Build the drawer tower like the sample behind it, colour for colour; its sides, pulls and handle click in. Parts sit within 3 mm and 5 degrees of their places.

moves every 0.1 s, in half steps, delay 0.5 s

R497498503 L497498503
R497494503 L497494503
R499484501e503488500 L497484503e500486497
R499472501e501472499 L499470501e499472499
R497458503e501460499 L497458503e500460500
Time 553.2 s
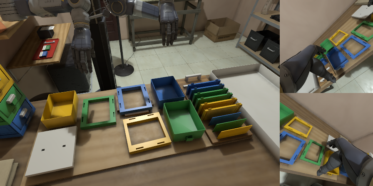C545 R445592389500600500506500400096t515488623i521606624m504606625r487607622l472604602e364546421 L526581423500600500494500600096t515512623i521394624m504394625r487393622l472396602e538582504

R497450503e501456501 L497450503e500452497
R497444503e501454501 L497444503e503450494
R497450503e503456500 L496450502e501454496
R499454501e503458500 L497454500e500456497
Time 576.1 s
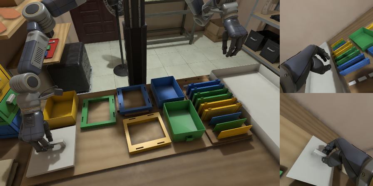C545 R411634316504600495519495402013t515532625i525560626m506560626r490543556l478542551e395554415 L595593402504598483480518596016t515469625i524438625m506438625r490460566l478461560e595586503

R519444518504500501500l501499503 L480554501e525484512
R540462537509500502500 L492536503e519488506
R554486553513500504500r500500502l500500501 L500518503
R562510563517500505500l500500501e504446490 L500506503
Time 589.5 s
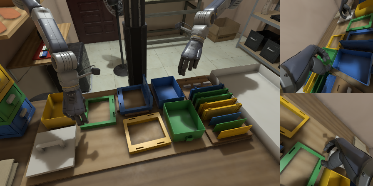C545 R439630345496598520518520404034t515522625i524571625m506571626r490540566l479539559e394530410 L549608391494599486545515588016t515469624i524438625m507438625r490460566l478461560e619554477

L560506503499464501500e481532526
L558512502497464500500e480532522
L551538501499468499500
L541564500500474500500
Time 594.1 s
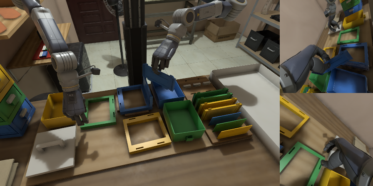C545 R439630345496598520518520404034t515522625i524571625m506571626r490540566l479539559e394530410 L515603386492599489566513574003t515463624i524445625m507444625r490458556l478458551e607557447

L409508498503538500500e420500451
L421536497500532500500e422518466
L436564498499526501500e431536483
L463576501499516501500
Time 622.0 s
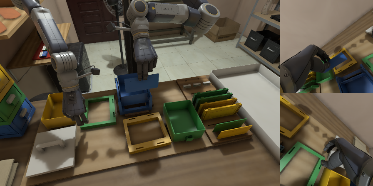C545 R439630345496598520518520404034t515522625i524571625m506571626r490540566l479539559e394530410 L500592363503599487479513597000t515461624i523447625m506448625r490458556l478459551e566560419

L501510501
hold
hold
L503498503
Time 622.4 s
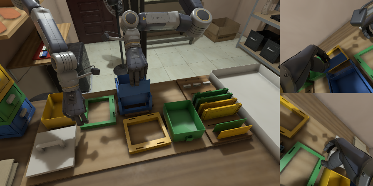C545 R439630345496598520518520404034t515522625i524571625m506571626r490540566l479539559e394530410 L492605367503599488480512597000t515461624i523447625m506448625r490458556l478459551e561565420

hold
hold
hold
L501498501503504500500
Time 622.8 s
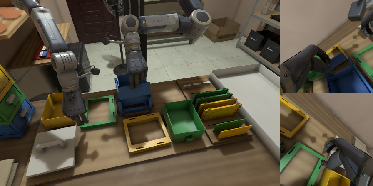C545 R439630345496598520518520404034t515522625i524571625m506571626r490540566l479539559e394530410 L492607367503599488480512597000t515461624i523447625m506448625r490458556l478459551e561566421

L503500500504506501500
L504502498504504501500t501485494m500507497r500499499
L503506500
L500508503
L500510506
L502512504
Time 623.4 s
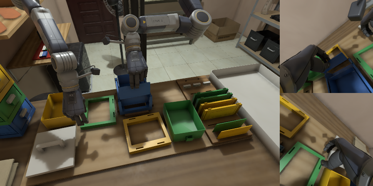C545 R439630345496598520518520404034t515522625i524571625m506571626r490540566l479539559e394530410 L492607367503599489481511598000t515461624i523447625m506448625r490458556l478459551e561566421

L501514501
L501522501
L503530503
L499542504e499512507
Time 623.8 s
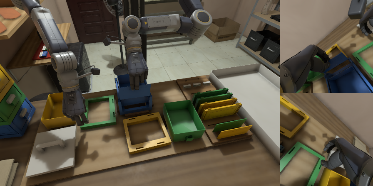C545 R439630345496598520518520404034t515522625i524571625m506571626r490540566l479539559e394530410 L492609367502600491483509598000t515461624i523447625m507448625r490457556l478459551e562566421

L496552504e498514509
L495560506e495518512
L497564506m499509495e495520512
L499556504t504487496i498508497
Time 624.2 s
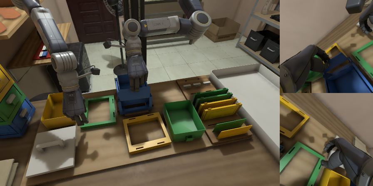C545 R439630345496598520518520404034t515522625i524571625m506571626r490540566l479539559e394530410 L492612367502600491482510598000t515461623i523448625m507448625r490457556l478459551e562568422

L502546504
L500548508
hold
hold
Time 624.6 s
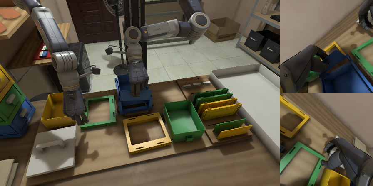C545 R439629345496598520518520404034t515522625i524571625m506571626r490540566l479539559e394530410 L492620366502599490483510598000t513459623i524447625m507447626r490457556l478459551e562570423

hold
R500502497 L500502497500500500500
hold
hold
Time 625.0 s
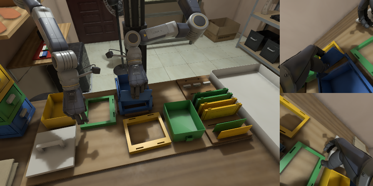C545 R439629346496598520518520404034t515522625i524571625m506571626r490540566l479539559e394530410 L492622366502599488483512598000t513461623i523448625m507448624r490456554l478459551e561571424

hold
hold
hold
L501500501
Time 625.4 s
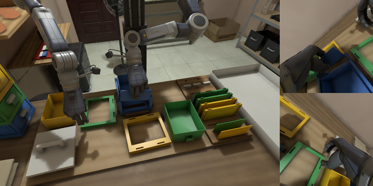C545 R439630345496598520518520404034t515522625i524571625m506571626r490540566l479539559e394531410 L492622366504599489484511598000t514461624i523448625m507448625r490457555l478459551e561571423

L501492501
L500484503
L500480503500500497500
L500484503501502493500
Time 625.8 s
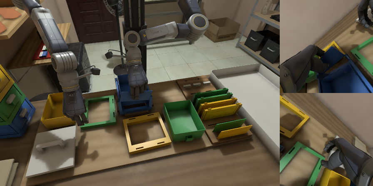C545 R439630345496598520518520404034t515522625i524571625m506571626r490540566l479539559e394530410 L492622365503599489483512598000t514461624i523448625m507448625r490457555l478459551e561571424

L499488504501502493500
L499490504501500493500
L499492501502500491500
L499492501502502491500
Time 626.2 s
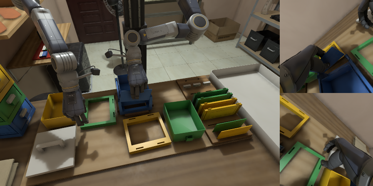C545 R439630345496598520518520404034t515522625i524571625m506571626r490540566l479539559e394530410 L492621365503599489483511598000t514461624i523447625m507448625r490457555l478459551e561571423

L500492503501502490500
L500492503500502492500
L499494504501502493500
L497494503502500491500
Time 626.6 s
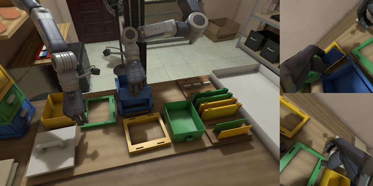C545 R439630345496598520518520404034t515522625i524571625m506571626r490540566l479539559e394530410 L492618366508599490484511598000t514461624i523447625m507448625r490457555l478459551e559569422

L499492501501500493500
L500494503500502494500
L500496503
L500498503501500499500
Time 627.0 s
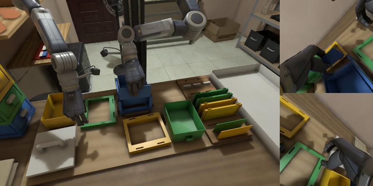C545 R439630345496598520518520404034t515522625i524571625m506571626r490540566l479539559e394530410 L491617365515598491486511598000t514461624i523447625m507448625r490457555l478459551e556567420

L503498503
hold
hold
hold
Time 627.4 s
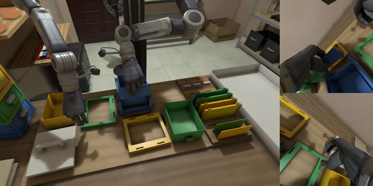C545 R439630345496598520518520404034t515522625i524571625m506571626r490540566l479539559e394530410 L491616366520598492488511599000t514461624i523447625m507448625r490457555l478459551e554565419

L502504507499498501500e501496499
L502508510496496502500
L502508507
L502510504
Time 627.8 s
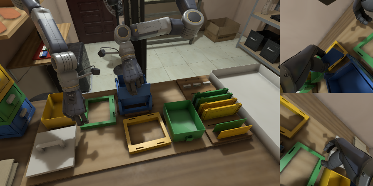C545 R439630345496598520518520404034t515522625i524571625m506571626r490540566l479539559e394530410 L491615366521598493488510599000t514461624i523447625m507448625r490457555l478459551e553565419

hold
hold
hold
hold
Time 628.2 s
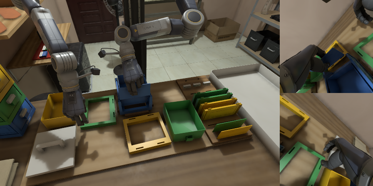C545 R439630345496598520518520404034t515522625i524571625m506571626r490540566l479539559e394530410 L491617367520598491486512598000t514461624i523447625m507448625r490457555l478459551e553565419

L503500503
L503504503501500501500
L501508501
L501508501500500500500
L502510504
L502510504
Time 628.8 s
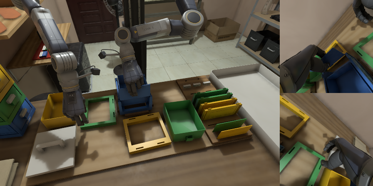C545 R439630345496598520518520404034t515522625i524571625m506571626r490540566l479539559e394530410 L491618367520598491486512598000t514461624i523447625m507448625r490457555l478459551e553566420

L503512503
hold
hold
hold
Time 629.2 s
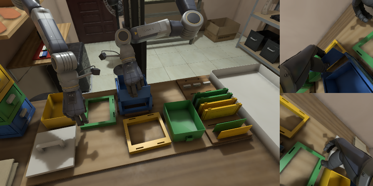C545 R439630345496598520518520404034t515522625i524571625m506571626r490540566l479539559e394530410 L491620366520598492486511598000t514461624i523447625m507448625r490457555l478459551e553566420

L503500503502500504500t502479491i498511495m498511494
L503500503502500507500t502478490
L506502503500500508500t503477490i497512495m498512494
L506502503499500510500
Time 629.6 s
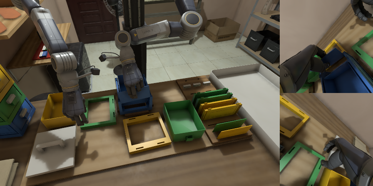C545 R439630345496598520518520404034t515522625i524571625m506571626r490540566l479539559e394530410 L491621366520598492486511598000t514461624i523447625m507448625r490457555l478459551e553567420

L503502503498500509500
L503502503498500509500
L502506504
L502508504
L500508503
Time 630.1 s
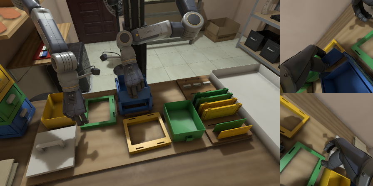C545 R439630345496598520518520404034t515522625i524571625m506571626r490540566l479539559e394530410 L491622366516598493486510599000t514460624i524448625m508448625r490457555l478459551e555568421

L501510501
hold
hold
hold
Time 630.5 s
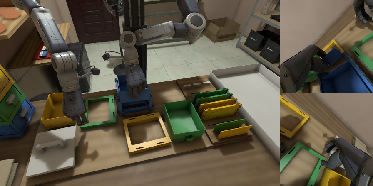C545 R439630345496598520518520404034t515522625i524571625m506571626r490540566l479539559e394530410 L491623367511599491485510598000t514461624i523448625m509449625r490457555l478459551e557570422

L501502501504498496500t503479491i498510496m497511494
L500506500511498494500t503481492i498509496m497510494
L500512500518500498500t502482493i498508497m497509495
L501514499523500505500t502483494
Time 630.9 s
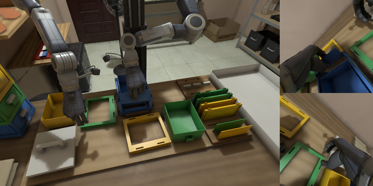C545 R439630345496598520518520404034t515522625i524571625m506571626r490540566l479539559e394530410 L491625366511599491485510598000t514461624i523448625m509449625r490457555l478459551e557571423

L503516497524500506500t502484494i499507497m497508496e490490493
L503518497527500506500
L503520500527500506500t502484494
L503520500527500506500
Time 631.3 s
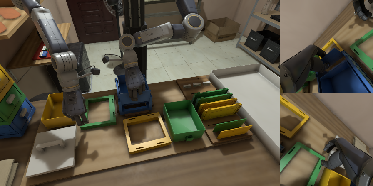C545 R439630345496598520518520404034t515522625i524571625m506571626r490540566l479539559e394530410 L491626366514599495485507599000t514461624i523448625m509449625r490457555l478459551e555570422

L503520500523500505500t502485494m499507496
L503518500519500504500
L501518501516500504500m499507497
L503516503513500504500
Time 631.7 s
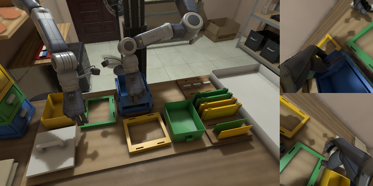C545 R439630345496598520518520404034t515522625i524571625m506571626r490540566l479539559e394530410 L491630366510599514485488598000t514461624i524448625m507449625r490457555l478459551e553568421

L502510504509500502500
hold
hold
L502504504t501488496i499505498m500505498
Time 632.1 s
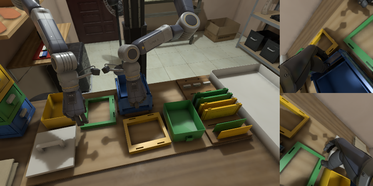C545 R439630345496598520518520404034t515522625i524571625m506571626r490540566l479539559e394530410 L491634366507595531485470594000t514462624i524448625m506449624r490457555l478459551e549568421

L502506504t500496499i500502499m500502499
L503506503t500501500i500499500m500499500
L503502503t500502500i500498500m500498500
L503490503t500503500i500496500m500496500
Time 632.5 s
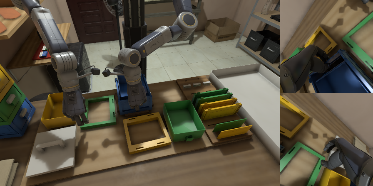C545 R439630345496598520518520404034t515522625i524571625m506571626r490540566l479539559e394530410 L491636366505593537486464592000t514463624i524448625m505449625r490457555l478459551e547568421

L503476503t500504500i500495500m500495500
L504460501
L501448501t501500500i500496501m500495501r500501502l500501503
L503442503r500502506e508474486
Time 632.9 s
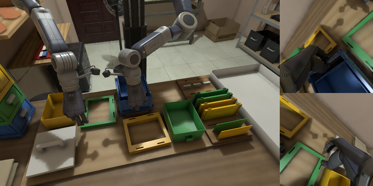C545 R439630345496598520518520404034t515522625i524571625m506571626r490540566l479539559e394530410 L491637366505593537486464592001t514464624i524447625m506449625r490457555l478459551e547568421

L503442503500502500500r500502504l501503504
L504454504m501498500r500502506l501501504
L502470504r500501505
L503486503l500499503
